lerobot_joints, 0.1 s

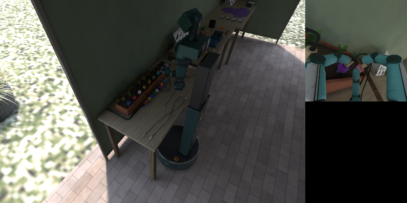R joints 65 8 74 82 -71 -17, 451 -370 970, 84 -54 -1, -52 -81 26, 33, tips 0 -25 136, 21 12 136, -22 12 136. Torso joints 762. Base. Camera -360 1073 2154, 38 -57 -73, -84 -55 -1
{"j1.pos": 65.3, "j2.pos": 7.6, "j3.pos": 74.4, "j4.pos": 81.9, "j5.pos": -70.8, "j6.pos": -16.6, "grip.pos": 23, "thumb_x.pos": 0.0, "thumb_y.pos": -25.4, "thumb_z.pos": 136.3, "index_x.pos": 21.4, "index_y.pos": 12.4, "index_z.pos": 136.3, "middle_x.pos": -21.6, "middle_y.pos": 12.5, "middle_z.pos": 136.4, "t1.pos": 762.4, "forward.pos": 0.0, "left.pos": 0.0, "turn_left.pos": 0.0}

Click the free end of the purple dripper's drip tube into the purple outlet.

{"j1.pos": 67.4, "j2.pos": 3.8, "j3.pos": 81.4, "j4.pos": 80.7, "j5.pos": -73.4, "j6.pos": -13.5, "grip.pos": 28, "thumb_x.pos": 0.0, "thumb_y.pos": -31.4, "thumb_z.pos": 136.3, "index_x.pos": 27.4, "index_y.pos": 15.4, "index_z.pos": 136.3, "middle_x.pos": -26.6, "middle_y.pos": 15.4, "middle_z.pos": 136.4, "t1.pos": 762.4, "forward.pos": -0.1, "left.pos": 0.0, "turn_left.pos": 0.0}
